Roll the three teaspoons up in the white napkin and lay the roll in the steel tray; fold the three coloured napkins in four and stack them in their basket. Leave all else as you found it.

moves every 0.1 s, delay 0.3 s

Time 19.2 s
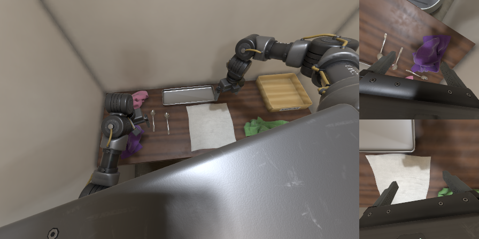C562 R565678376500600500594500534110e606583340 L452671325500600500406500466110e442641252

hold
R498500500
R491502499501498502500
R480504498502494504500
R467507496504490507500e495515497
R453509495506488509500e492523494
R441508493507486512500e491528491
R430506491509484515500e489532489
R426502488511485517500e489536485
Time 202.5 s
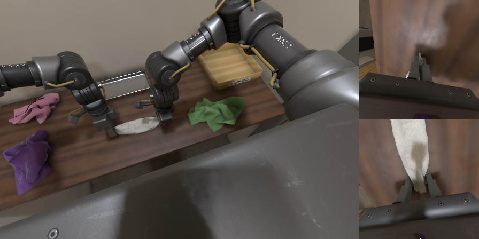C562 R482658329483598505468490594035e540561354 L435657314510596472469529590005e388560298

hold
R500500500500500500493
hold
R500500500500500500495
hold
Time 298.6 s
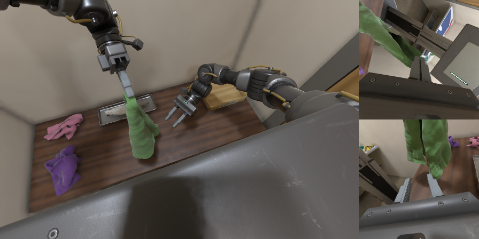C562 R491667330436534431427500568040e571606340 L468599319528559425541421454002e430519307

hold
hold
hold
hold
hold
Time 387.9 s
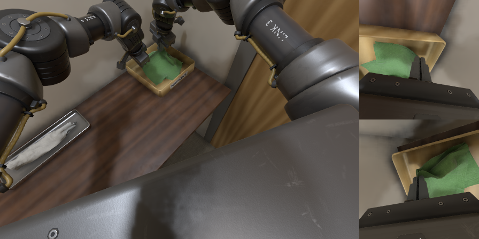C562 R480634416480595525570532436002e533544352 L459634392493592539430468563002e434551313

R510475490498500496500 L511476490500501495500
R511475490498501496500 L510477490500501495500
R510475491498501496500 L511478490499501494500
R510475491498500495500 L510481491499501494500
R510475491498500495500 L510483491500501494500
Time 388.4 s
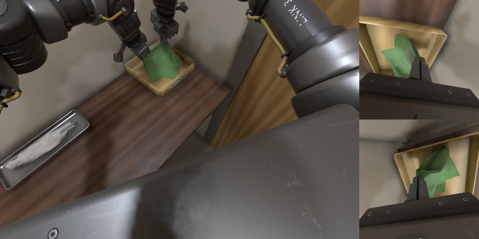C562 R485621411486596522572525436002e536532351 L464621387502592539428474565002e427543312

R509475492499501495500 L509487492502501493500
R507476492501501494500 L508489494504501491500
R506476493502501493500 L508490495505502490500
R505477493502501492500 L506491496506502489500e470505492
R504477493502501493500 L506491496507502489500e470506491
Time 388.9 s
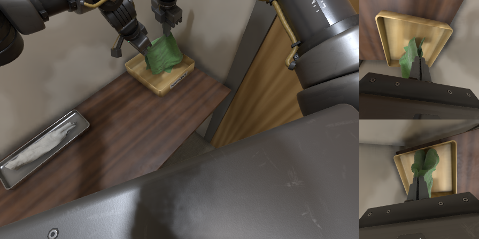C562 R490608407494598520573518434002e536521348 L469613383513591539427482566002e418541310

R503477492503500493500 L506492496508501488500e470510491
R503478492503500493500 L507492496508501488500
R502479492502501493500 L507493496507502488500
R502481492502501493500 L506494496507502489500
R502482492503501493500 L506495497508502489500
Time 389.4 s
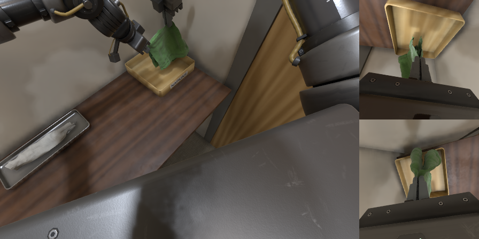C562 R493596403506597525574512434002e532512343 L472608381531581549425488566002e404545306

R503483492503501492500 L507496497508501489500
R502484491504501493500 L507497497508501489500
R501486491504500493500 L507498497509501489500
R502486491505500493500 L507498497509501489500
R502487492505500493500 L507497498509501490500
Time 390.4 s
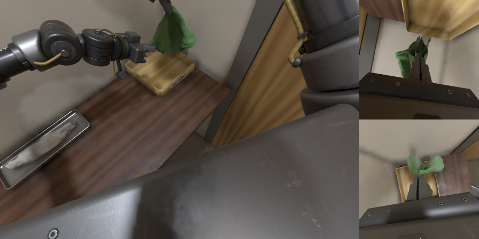C562 R494580395529588537574504433002e520502331 L480604378558547566426497567002e387568296

R499491489506500494500 L509501499510501490500e502530491
R499493489505500494500e490499491 L509502500509500491500e504529492
R499494491504501495500 L508503500507500492500e505526493
R499496493503501496500 L506502500506500494500e505519495
L503501500
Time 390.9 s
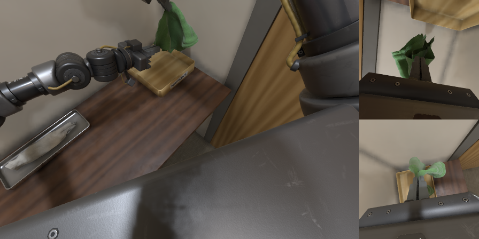C562 R494575389539580545575501433002e515499325 L484604378565525572426499567002e387582291

R500499498 L502502500501500499500
hold
hold
hold
hold
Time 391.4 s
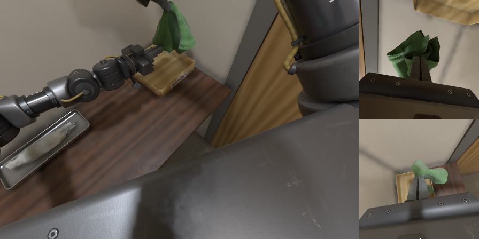C562 R493574387543577548574500433002e513499324 L486604378566515574425499567002e388587290

L500500499
hold
hold
hold
hold
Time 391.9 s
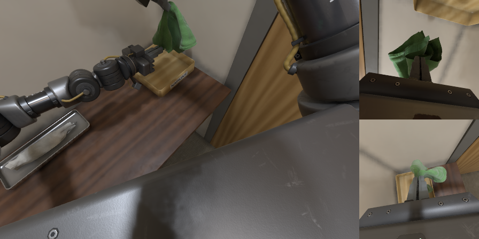C562 R493574387543577548574500433002e513499324 L486604378566515574425500567002e388587290

hold
hold
hold
hold
hold
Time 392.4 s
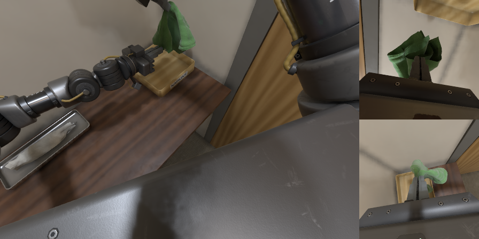C562 R493574387543577548574500433002e513499324 L486604378566515574426500567002e388587290

L500500500500500500526
hold
hold
hold
hold
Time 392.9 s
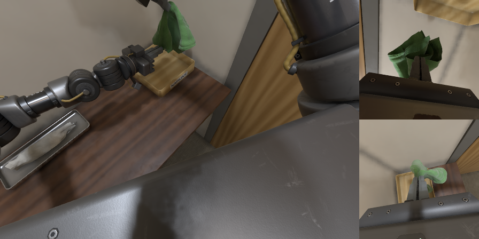C562 R494574387543577548574500433002e513499324 L486605378566515574425499567012e388587290

hold
hold
hold
hold
L497502498
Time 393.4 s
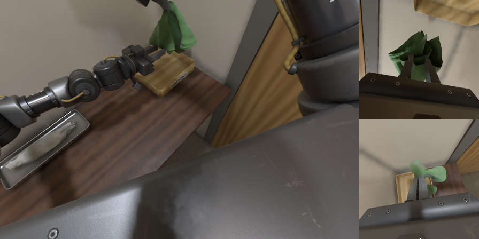C562 R493574387543577548574500433002e513499324 L486604378566515574425500567028e388587290

L494504496
L490506493
L488507491
L486508491
L487507491
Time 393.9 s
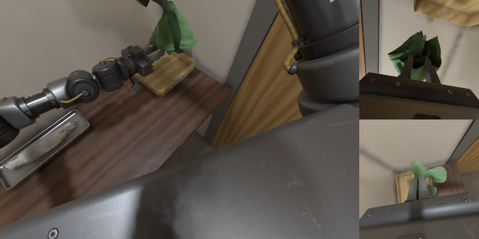C562 R493574387543577548574500433002e513499324 L484605377566515574426500567028e386588288

L488506493
L492505494
hold
hold
hold
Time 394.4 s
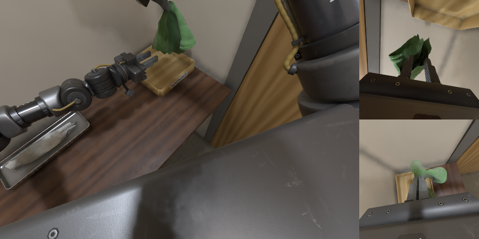C562 R493574387543577548574500433002e513499324 L478609373566515574425500567028e382590283

hold
L500499500
R500497500 L500497500
R500492500e500493500 L500492500e499491501
R501486500e500487500 L500487500e500485500
R501482500e500481501 L500481499e500481500
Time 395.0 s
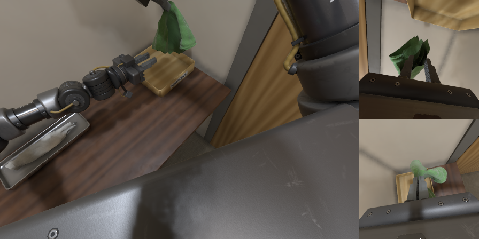C562 R493573387543577548574500433002e513499323 L477609372566515574425500567028e381590283

R501478499e500479500 L501478499e500479500
R500473499e500477498 L500473500e499476501
R500474500e499478498 L500475500e499477501
R500478500e499479499 L500478500e499479500
R500482500e499481501 L500482500e500481500
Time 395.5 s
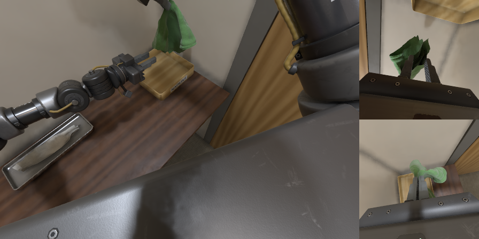C562 R494572387543577548574500433002e513499323 L477608372566515574426500567028e381589283

R500480500e500480500 L500480500e500479500
R500480500e500480500 L500480499e500480500
R500480500e500480500 L500480500e500480500
R500481499e500480501 L500481500e501481500
R500479499e500479500 L501479500e500479500
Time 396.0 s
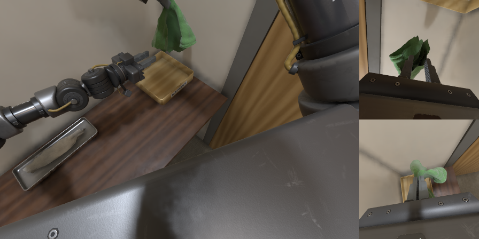C562 R494572387543577548574500433002e513498323 L477607372566515574425500567028e381588283

R501478500e500479500 L501478500e500479500
R501479500e500480500 L500479499e500480500
R501481500e499480500 L500481499e500480499
R500480500e499479500 L500480500e500479500
R500478500e499479500 L500479500e501479500
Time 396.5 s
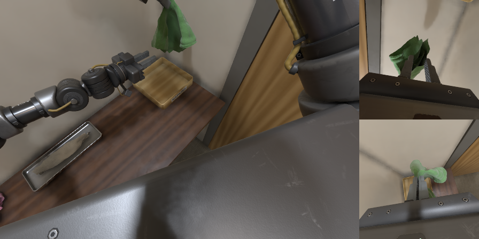C562 R494572387543577548574500433002e513498323 L477607372566515574426500567028e381589283

R500478500e500479500 L500478500e500479500
R500479499e500480500 L500479500e500479500
R500479499e500480500 L500479500e500479500
R500479500e499480500 L500479500e500479500
R500480500e499480500 L500480500e500480500
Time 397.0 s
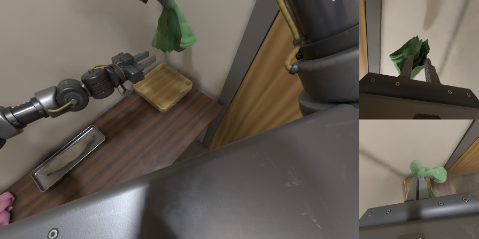C562 R494572387543577548574500433002e513498323 L477607372566515574425500567028e381589283

R500480500e499480500 L500480500e500480500
R500482500e500480501 L501482500e501481500
R501485500e500482503 L501485499e502482499
R501491500e500488502 L501491499e501489499
Re500495501 Le500496499
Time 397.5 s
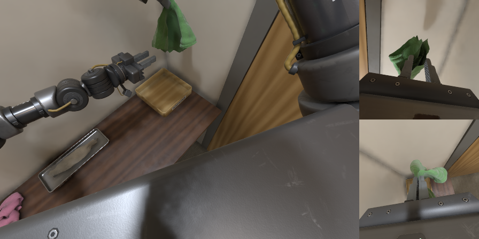C562 R493572387543577548574500433002e513499323 L477608372566515574425500567028e381589283

hold
L499499501
hold
R500499499
hold
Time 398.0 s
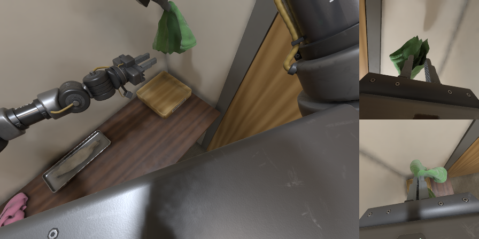C562 R494574387543577548574500433002e513499324 L477609372566515574426500567028e381590283

hold
B499500505
B496500517
B492500533
R498498497 L498499497 B488500548
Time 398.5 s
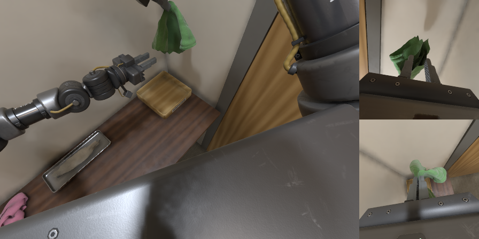C562 R494574387543577548574500433002e513499324 L477609372566515574425500567028e381590283

R496497496501499499500 L497498496501500499500 B486499561
L497498496 B483499571
B482499575
R500500499 B481499577
B482499576
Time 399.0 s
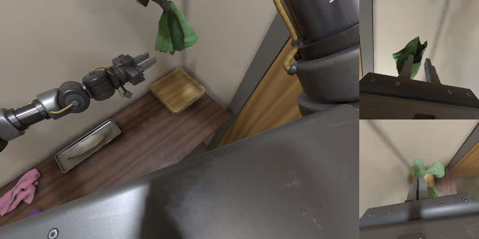C562 R493574387543576548575500433002e512499323 L477609372566515574425500567028e381590282

B483499571
B485499564
R501499500 B488499551
B491499537
R503501503 L502501502 B495499521
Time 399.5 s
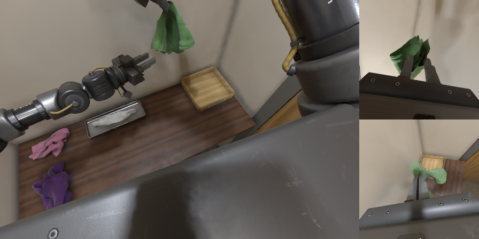C562 R493574387543576548575500433002e512500324 L477609372566514574426500567028e381590283

R504501503 L504501503
R505501503
R503501502 L503500502
hold
R498499498500500500500
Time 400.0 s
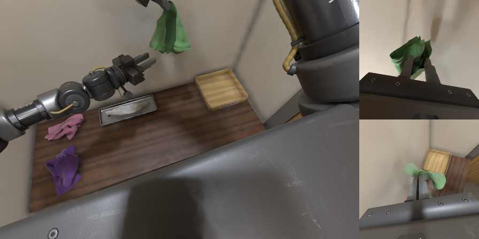C562 R494574387543576548575500433002e513499324 L477609372566514574426500567028e381590283

hold
hold
hold
hold
B500500500
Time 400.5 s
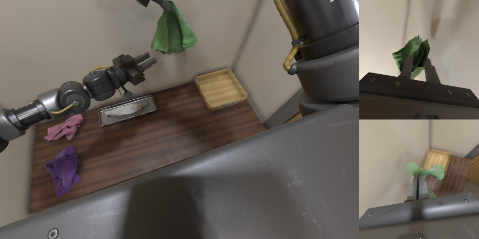C562 R494574387543576548575500433002e513499324 L477609372566514574425500567028e382590283

hold
hold
hold
hold
hold
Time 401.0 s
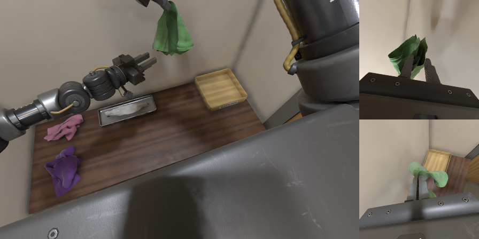C562 R493574387543576548574500433002e513499324 L477609372566514574425500567028e381590283

hold
hold
hold
hold
hold
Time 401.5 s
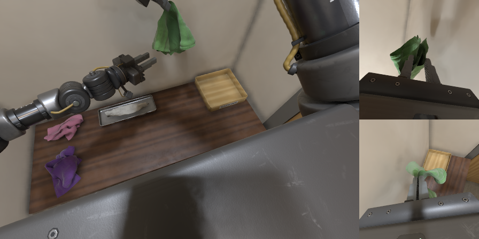C562 R493574387543576548575500433002e513499323 L477609372566515574425500567028e381590283

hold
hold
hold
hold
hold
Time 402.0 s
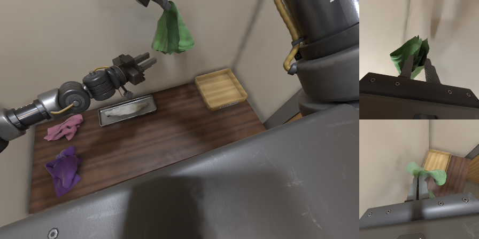C562 R493574387543576548575500433002e513499324 L477609372566515574425500567028e381590283

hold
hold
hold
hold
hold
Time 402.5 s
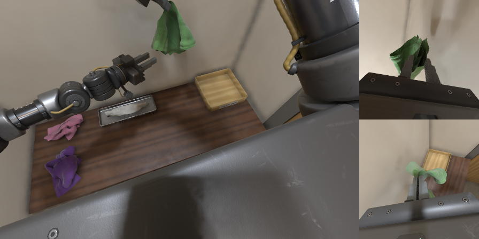C562 R493574387543576548575500433002e513499324 L477609372566514574425500567028e381590283

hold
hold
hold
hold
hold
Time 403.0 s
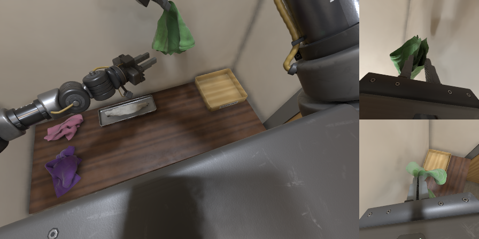C562 R493574387543576548575500433002e513499324 L477609372566514574425500567028e381590283

R500500498 L498502497501501499496
R500500496 L496505494503501497500
R501499493 L494509490505502494500
R501499490 L493511488506503492500
R501499489 L494512487507504492500
R501500489e500493494 L496511488507504492500
R501500490e499492492 L498511490507504492500
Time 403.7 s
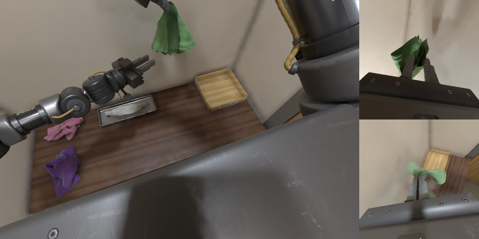C562 R494574385543576548575500433002e513498323 L475612369568507573427501568024e380596278

R501500489e499492491 L498510491507504492500
R501500488 L499510492507504491500
R501500488 L500509493507504491500
R501499489 L501508494507504492500
R502500489 L501507495507504492500
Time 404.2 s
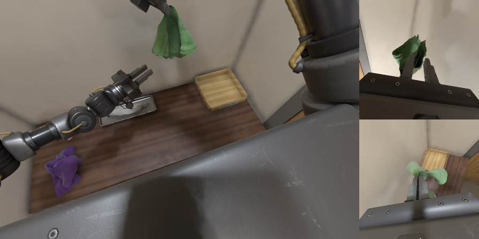C562 R494574379543576548574500433002e514494320 L473617364573489567432502574024e383607272

R501500488 L502506497507504491500
R501500487 L504506498507504491500
R501499487 L506506499507504491500
R501499487e499492491 L508506500507503492500
R502500487e498491489 L511505501507503492500
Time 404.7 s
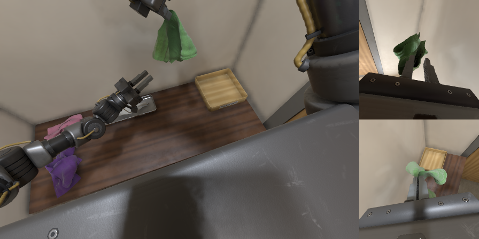C562 R494574373543576548575500433002e515492318 L474621361574469559438503579024e392616270

R502500486e498492489 L513504501507504492500
R502500486 L514504502507504492500
R501500487 L515504503507503492500
R501500489 L514503503505503493500
R501500492 L511502503503502495500
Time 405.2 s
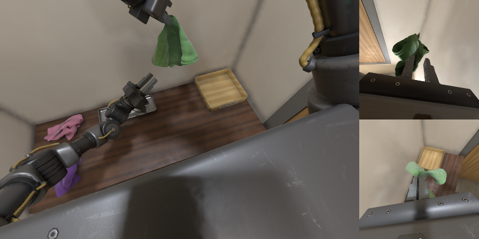C562 R495574366543576548575500433002e515488314 L479624362573452549444501583024e409624272

R500500495 L505501501502501497500
L501500500
hold
hold
hold
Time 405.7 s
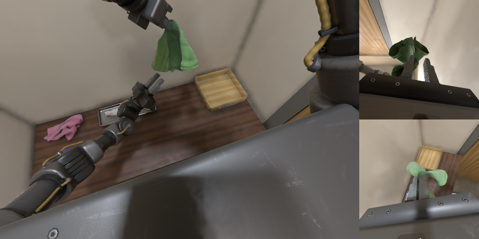C562 R495574362543576548575500433002e515487313 L484625363569442543448500585024e422627274

hold
hold
hold
hold
hold
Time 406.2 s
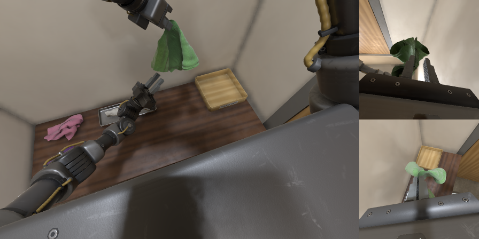C562 R495574362543576548574500433002e515487313 L484625363569442543448500585024e422627274

hold
hold
hold
hold
hold
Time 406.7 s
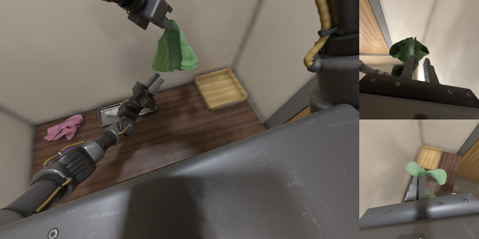C562 R495574362543576548575500433002e515487313 L484625363569442543448500585024e422627275

hold
hold
L502498501
L505497502
L507495504
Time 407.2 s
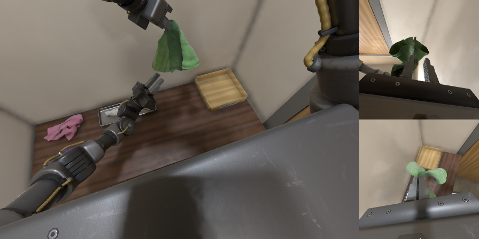C562 R495574362543576548574500433002e515487313 L484625363569442543448500585024e422627275

L509494506
L509492507
L510492506
L510493506
L510493506
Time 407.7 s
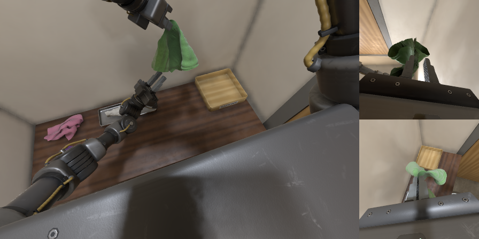C562 R495574362543576548574500433002e515487313 L487623365569442543447500585024e424625277

L507494505
L505495503
L503498502
hold
L500500500
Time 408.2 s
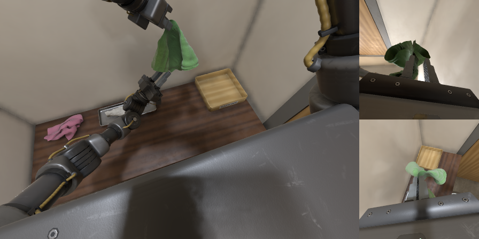C562 R495574362543576548575500433002e515487313 L491619368569442543448500585024e426624279

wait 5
L501499500
L503498500
L504497500
L503498500
L502499500
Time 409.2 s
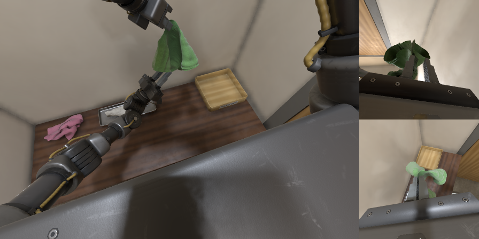C562 R495574362543576548575500433002e515487313 L492619368569442543448500585024e427624279

hold
hold
hold
L500500500500500500493
hold
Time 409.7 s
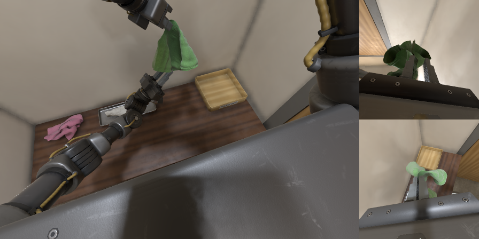C562 R495574362543576548574500433002e515487313 L493618368569442543448500585024e427624280

hold
L500500500500500501493
hold
L499500500500500500496
hold
L500500500500500500497
L501499500
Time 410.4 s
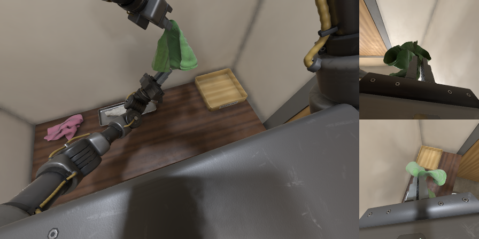C562 R495574362543576548575500433002e515487313 L493618368570442543448500585005e426623280

hold
hold
hold
L500500499500500500504
hold
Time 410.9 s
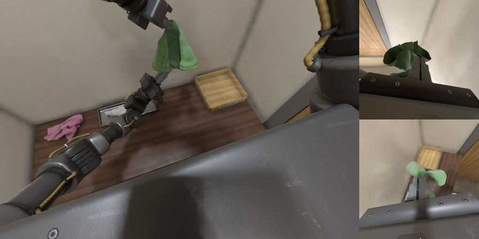C562 R495574362543576548575500433002e515487313 L493618368570442543448500585002e426623280

hold
L500500500
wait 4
R502501500500502502500 L497500498502499503500
R503503501499504505500 L493500496504497506500
R505505502499506508500 L487501494507495510500
R506506502498508510500 L484501493509493514500
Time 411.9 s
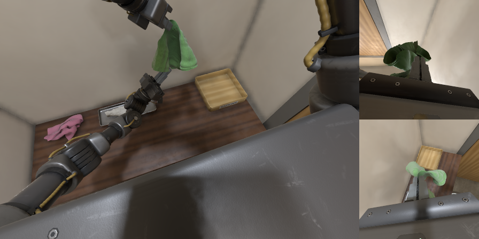C562 R495574362543577548574501433002e515487313 L493618368570443543447498585002e425623280

R507507502498510511500 L483501492510493516500
R506507502498510511500 L484501492511493516500e464482502
R506508502499510511500 L485501492511493515500e467481503
R506508501499510511500 L485500492511493515500
R505508501498509512500 L486501492510493515500
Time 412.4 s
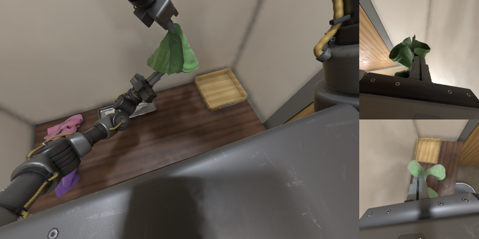C562 R498577363535585540562510423002e525487320 L485619364577454543441473576002e409618279

R504507501498509512500 L487500493511494515500
R504508500498509509500 L489500493511496515500
R504508500497508507500 L490499493512498515500
R503508500497508507500 L489498493513500515500
R503509500497508507500 L489497492514500515500
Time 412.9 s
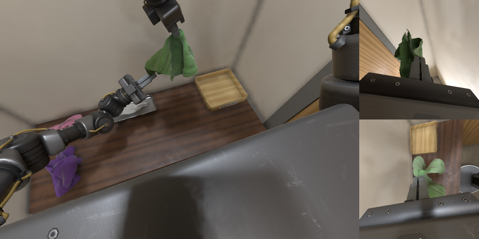C562 R501581364524591532546519413002e537489328 L478619361583467544445444562002e393608280

R504509500497508506500 L490496492513500515500
R504510500497508506500 L491496492513500515500
R504509499497508507500 L491495493513500515500
R504510499497508507500 L491494493514500515500
R503510499497508506500 L491494494513500515500e485468504
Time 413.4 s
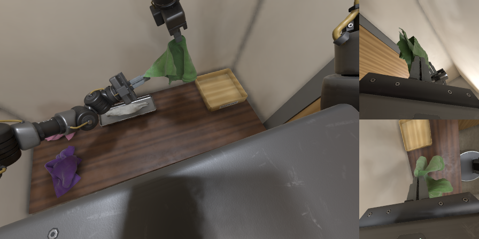C562 R502586364517596523529518406002e544492334 L472618357590481539464417543002e383595281

R503510499497508506500 L491494494513500515500e487468504
R502510499497507507500 L491493494513500515500e488468503
R502510499497508507500 L492493493513500515500e488469501
R502510499497508506500 L493493493513500515500e489468501
R502510499497508506500 L493493494513500515500
